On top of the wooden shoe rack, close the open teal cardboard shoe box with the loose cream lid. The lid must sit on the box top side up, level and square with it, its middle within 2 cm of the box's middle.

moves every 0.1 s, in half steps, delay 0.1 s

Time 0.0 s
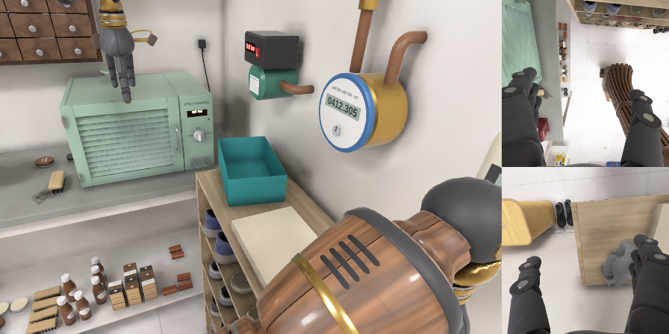C530 R550600303500600500463500593126t500425645i523574647m500574647r477574647e475570273 L422555446500600500537500407126t500576645i523426647m500426647r477426647e338485434

hold
L501500499
L503504494497498497500
L507510487491496495500
L515516478488496492500
L520522469483494489500
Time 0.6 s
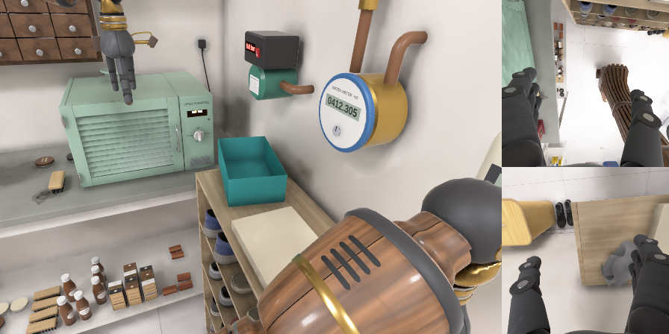C530 R550600303500600500463500593126t500425645i523574647m500574647r477574647e475570273 L424557444503600496539495408126t500576645i523426647m500426647r477426647e338487434

R499498499 L527526459475490485500
L532530451471486484500
L537530445465484482500
L541526437461480480500
L544522434457476479500
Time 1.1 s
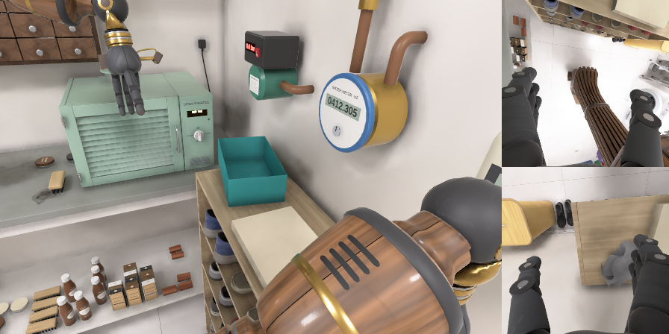C530 R550600303500600500463500593126t500425645i523574647m500574647r477574647e475570273 L433564431519594471547465419126t500576645i523426647m500426647r477426647e338495437

L548518433451472479500
L552510434445468480500
L554502438441464481500
L554496444437460486500e487576505
L555490455433456487500e492574500
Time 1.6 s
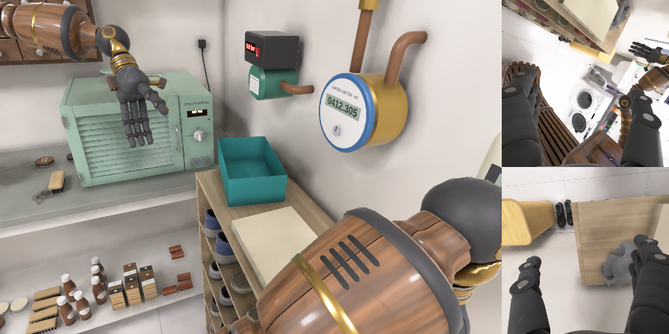C530 R550600303500600500463500593126t500425645i523574647m500574647r477574647e475570273 L447567412548565440555425463126t500576645i523426647m500426647r477426647e335513440

L554486468430454490500e486584495
L550486484426452495500e483590489
L545492498424450500500e482590484
L542500511422448505500e482588475
L534510523421448509500e481588474
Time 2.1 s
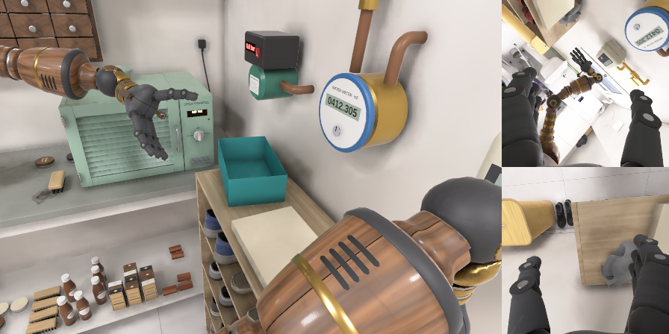C530 R550600303500600500463500593126t500425645i523574647m500574647r477574647e475570273 L462563407579519441551426544126t500576645i523426647m500426647r477426647e332535439

L525522531420450510500
L517538538419452515500
L509554538420454519500
L500566535420456522500
L493578529422460523500
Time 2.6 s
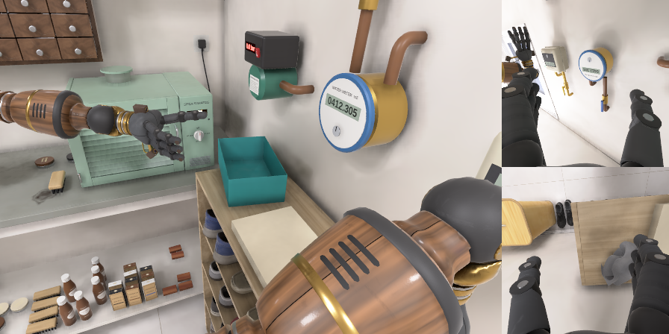C530 R550600303500600500463500593126t500425645i523574647m500574647r477574647e475570273 L467573418598499478522490597126t500576645i523426647m500426647r477426647e326559429

L487586518423464524500
L482592508425466526500
L477594495427470526500
L474594484433474525500
L472588474437478524500
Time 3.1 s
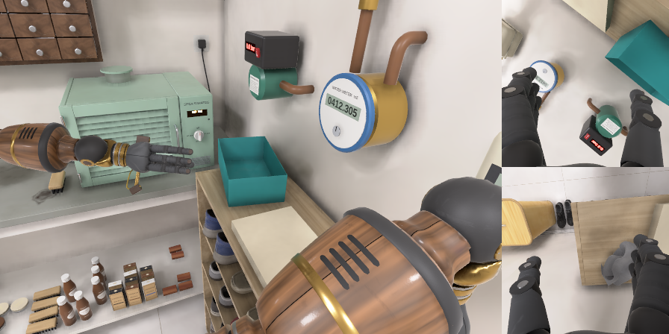C530 R550600303500600500463500593126t500425645i523574647m500574647r477574647e475570273 L462598421598518505485559579126t500576645i523426647m500426647r477426647e321576414

L470580467440480524500
L470572462444484522500
L471564457451488520500
L474554457457490517500
L478544458462492514500
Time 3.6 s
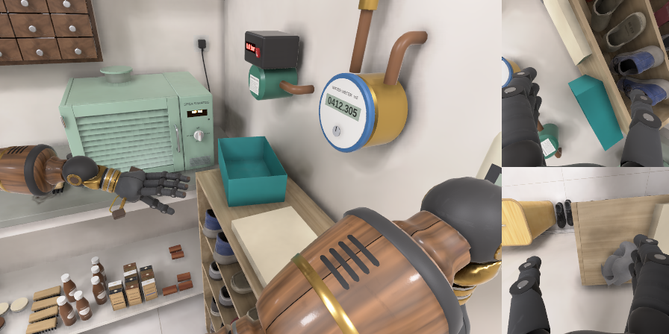C530 R550600303500600500463500593126t500425645i523574647m500574647r477574647e475570273 L455620411591540506460585536126t500576645i523426647m500426647r477426647e317586400

L482534464469494513500
L486524471476494511500
L491518478483496506500
L494510486489498503500
L497504494494500503500
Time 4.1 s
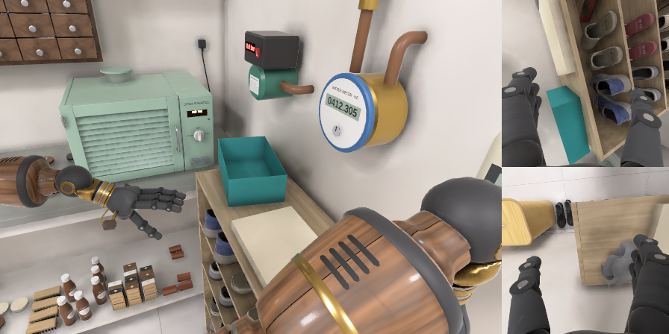C530 R550600303500600500463500593126t500425645i523574647m500574647r477574647e475570273 L451628402587549500451586512126t500576645i523426647m500426647r477426647e315590392

L499500499
hold
hold
L525498493499500501500t500498500i500501500m500501500r500501500
L552498485499500504500t500492503i500504502m500504502r500504502
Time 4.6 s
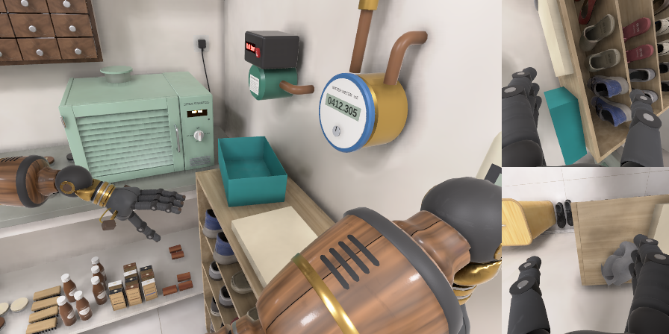C530 R550600303500600500463500593126t500425645i523574647m500574647r477574647e475570273 L451628402586550499450586511126t500576645i523426647m500426647r477426647e315590392

L575496477498500509500t500498500i500503500m500503500r500503500
L591496472496500510500t500491503i500505502m500505502r500505502
L598494468496502510500t500501499i500500499m500500499r500500499
L596494466496506513500t500494502i500502501m500502501r500502501
L595492465496506516500t500504498i500497499m500497499r500497499
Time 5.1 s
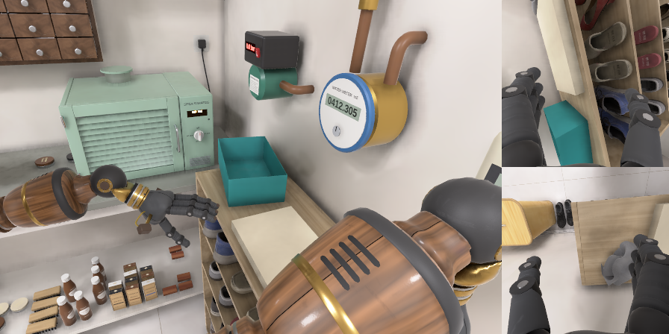C530 R550600303500600500463500593126t500425645i523574647m500574647r477574647e475570273 L474627395582557497444582509121t500569647i523430648m500430648r477430648e341607374

L593492464496506516500i500498499m500498499r500498499
L593490464496508516500
L592490462498508514500i500500499m500500499r500500499
R500500500 L578490466499508513500
L555490472499506513500
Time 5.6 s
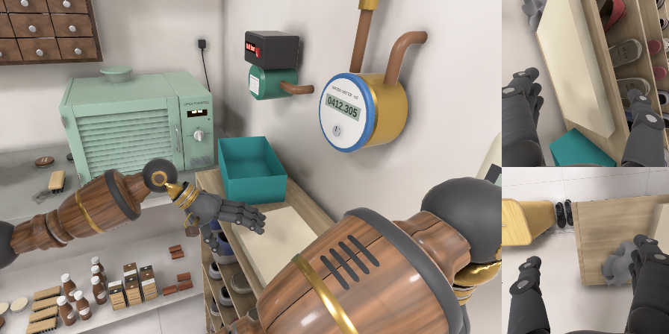C530 R550600303500600500463500593126t500425645i523574647m500574647r477574647e475570273 L500626384573568489433574511126t500572645i523429647m500429647r477429647e377610360

L528492485
L507496495
hold
hold
L497520503
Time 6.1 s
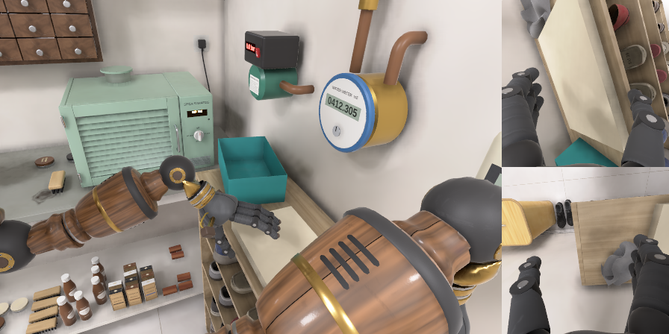C530 R550600303500600500463500593126t500425645i523574647m500574647r477574647e475570273 L505625382570571488430571513126t500572645i523429646m500429646r477429646e388607358

L495542506
L495558506
L495564506
L494558503499502499500
L497542500
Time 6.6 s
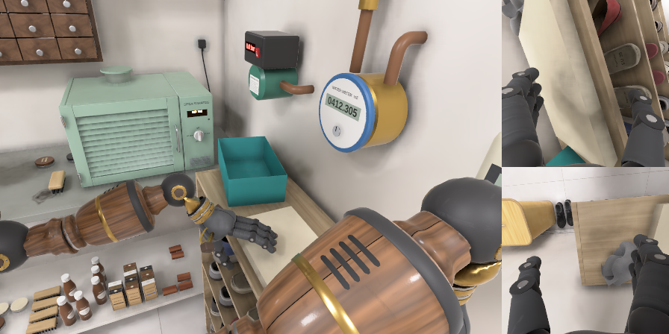C530 R550600303500600500463500593126t500425645i523574647m500574647r477574647e475570273 L504638383570571487430571512126t500573645i523429646m500429646r477429646e385608359

L500528500500500500500
L500520500
L499514499
L497508500
L491508498i500501501m500501501
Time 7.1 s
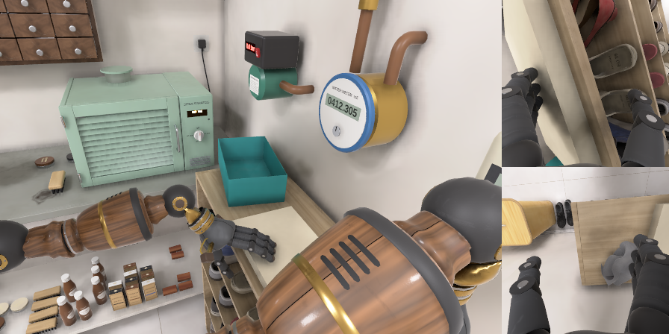C530 R550600303500600500463500593126t500425645i523574647m500574647r477574647e475570273 L504644383570570487431571512126t500573645i523428646m500428646r477428646e383608359

L484508494499500499500r500502501
L473510486498500490500
L464514480498500485500i500504502m500504502r500504502
L459516479496502478500i500505502m500505502
L458518478495502471500r500505502
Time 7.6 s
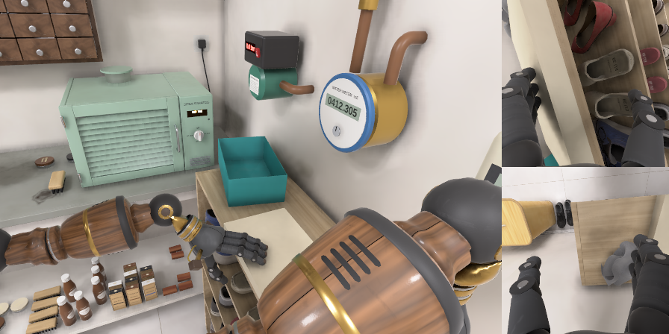C530 R550600303500600500463500593126t500425645i523574647m500574647r477574647e475570273 L498646380577563486438578511126t500573645i523426646m500426646r477426646e376610357

L458516478495500473500i500506502m500506502r500505502
L461514480496500480500t500499500i500503501m500503501r500503501
L473508486498500490500t500494503i500504502m500504502r500505502
L484502494498500496500t500494502
L494496497i500503501m500504501r500505502
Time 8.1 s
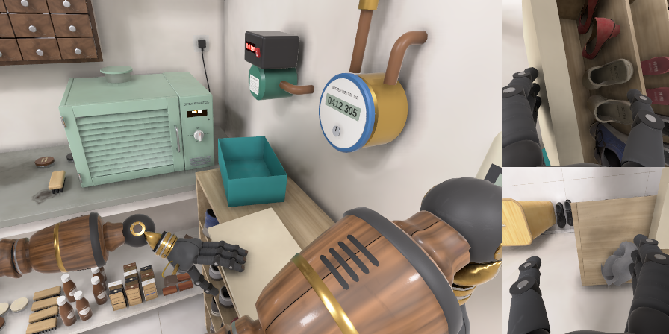C530 R550600303500600500463500593126t500425645i523574647m500574647r477574647e475570273 L490648375587547484454588508125t500570646i523429647m500428647r477427646e360612353

L499494501499498499500
L500492503497496497500
L501492501497496494500t500499500
L501490501497496494500t500499500i500501500m500501500r500502500
L501490501497496494500t500498500i500502500m500502500r500502500
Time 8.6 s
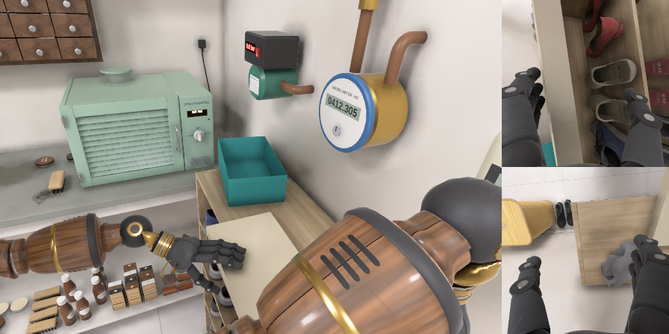C530 R550600303500600500463500593126t500425645i523574647m500574647r477574647e475570273 L490646376589543486457590505118t500566647i523431648m500431647r477431648e359612352

L503490503495496493500t500502498i500500499m500501499r500500499
L503492503495494493500t500494498i500508499m500509499r500508499
L502492504495494493500t500493498i500509499m500510499r500509499
L500490503494494492500t500492499i500510499m500511500r500510499
L501492501495494490500t500494500i500503500m500504500r500503500
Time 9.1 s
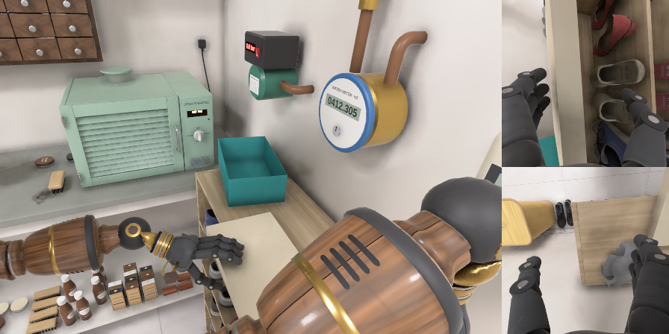C530 R550600303500600500463500593126t500425645i523574647m500574647r477574647e475570273 L491644377592537488462593499101t500560645i523440647m500441647r477440647e358612352

L503492503495494490500t500495500i500504500m500505500r500504500
L503492503494494492500t500495500i500505500m500504500r500505500
L503492503494494492500t500493500i500504500m500505500r500504500
L503490503495492490500i500505500m500505500r500505500
L503490503495492490500i500505500m500505500r500505500
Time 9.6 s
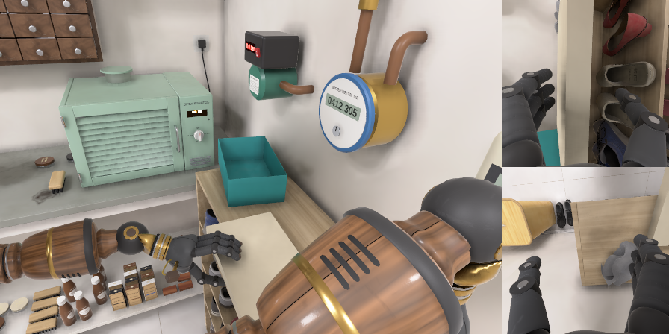C530 R550600303500600500463500593126t500425645i523574647m500574647r477574647e475570273 L491641377595529492471595492087t500553645i523447647m500448647r477447647e357611351

L503490503494494492500m500505500
L503492503495494493500t500496499i500505500m500505500r500505500
L503492503495494493500t500494499i500505500m500505500r500505500
L503492503495494493500i500505500m500505500r500505500
L503492506495494493500t500499500i500505500m500505500r500505500
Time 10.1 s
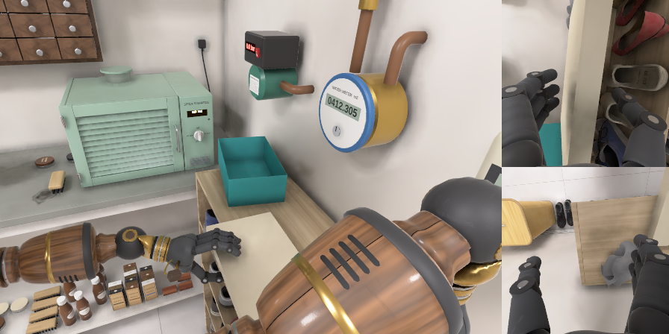C530 R550600303500600500463500593126t500425645i523574647m500574647r477574647e475570273 L492639378598521497478597486074t500547645i523454647m500456647r477454647e357611349

L502492504495496493500t500495500i500505500m500505500r500505500
L503492503497496494500t500497500i500505500m500505500r500505500
L504492504498496496500t500496500i500505500m500505500r500505500
L504490504498498496500t500495500i500505500m500505500r500505500
L504490504t500495500i500505500m500505500r500505500
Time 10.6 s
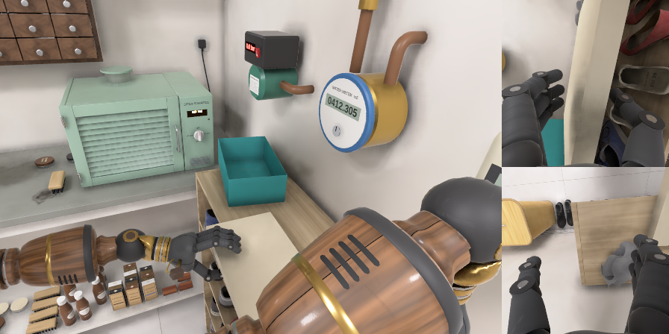C530 R550600303500600500463500593126t500425645i523574647m500574647r477574647e475570273 L493637380599516500484597482062t500543645i523461647m500463647r477461647e358611348

L504492504499498499500t500495500i500505500r500505500
L503492503t500495500
Lt500497500m500502500
Lt500489498i500506499m500506499r500506499
Lt500498500i500501500m500501500r500501500
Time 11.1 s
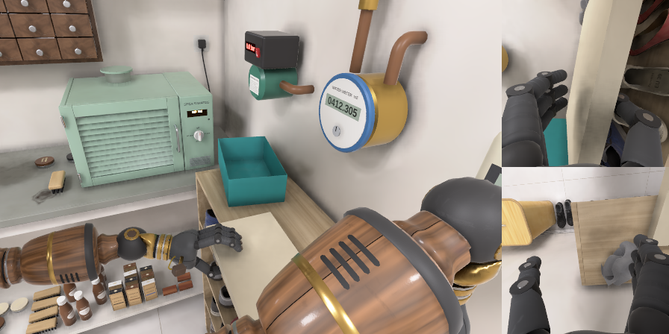C530 R550600303500600500463500593126t500425645i523574647m500574647r477574647e475570273 L494635380599515501485597481052t500537645i523466647m500467647r477467647e358611349

Lm500499500
Lt500497501i500503500m500504500r500503500
L500492500501502499500i500505500r500505500
L499484499t500495500
L499484499500502500500t500495500i500505500m500505500r500505500
L500486497500504500500t500501500i500505500r500505500
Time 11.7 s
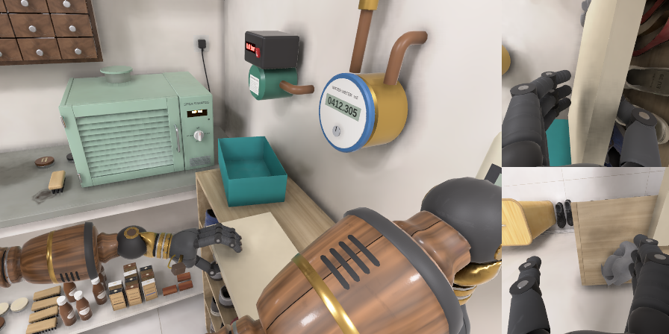C530 R550600303500600500463500593126t500425645i523574647m500574647r477574647e475570273 L494634380599515500486597482040t500530645i523472646m500473646r477472647e358611349

L500486497t500501500i500505500m500504500r500505500
L500484500i500505500m500504500r500505500
L500482500i500505500m500504500r500505500
L503480500i500505500m500504500r500505500
L503480500i500505500m500504500r500505500
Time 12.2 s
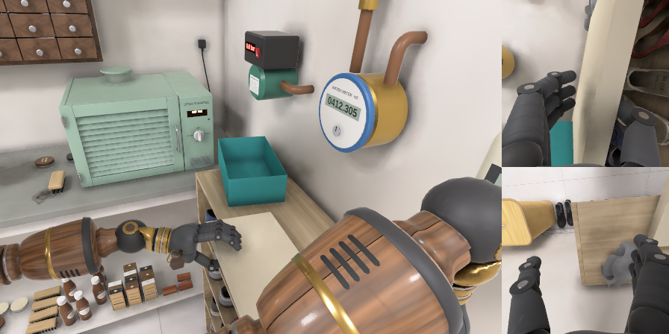C530 R550600303500600500463500593126t500425645i523574647m500574647r477574647e475570273 L494630380599515499485597482034t500530645i523479646m500479646r477479646e358611349

L503478500i500505500m500504500r500505500
L504476501i500505500m500504500r500505500
L507476501i500505500m500504500r500505500
L507478501i500505500m500504500r500505500
L507482501i500505500m500504500r500505500
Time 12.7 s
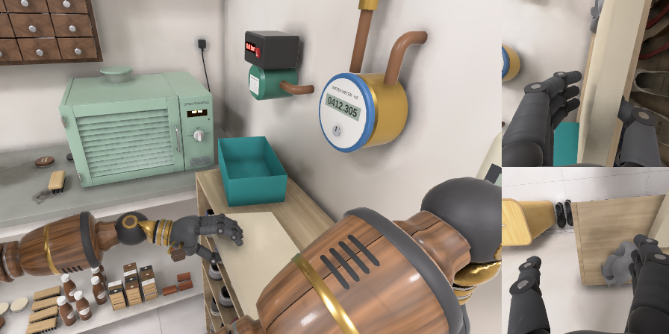C530 R550600303500600500463500593126t500425645i523574647m500574647r477574647e475570273 L496624380599515499485597482028t500530645i523486647m500485646r477487647e359611349

L506488500i500505500m500504500r500505500
L504488501i500505500m500505500r500505500
L506488503i500505500m500505500r500505500
L506484503i500504500m500505500
L504472501m500505500
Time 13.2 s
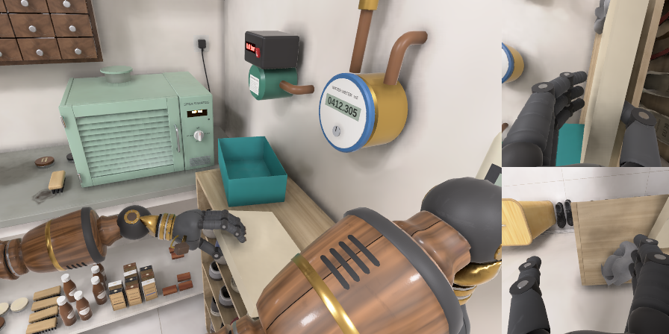C530 R550600303500600500463500593126t500425645i523574647m500574647r477574647e475570273 L498620381599515499485597482022t500530645i523494647m500491647r477494647e360611349

L501458499t500496499i500502499m500501499r500502499
L499440499t500486496i500506497m500505497r500507497
L497426500t500475492i500511494m500509495r500511494
L500426500t500472488i500514493m500513494r500514493
L500434500t500479491i500512494
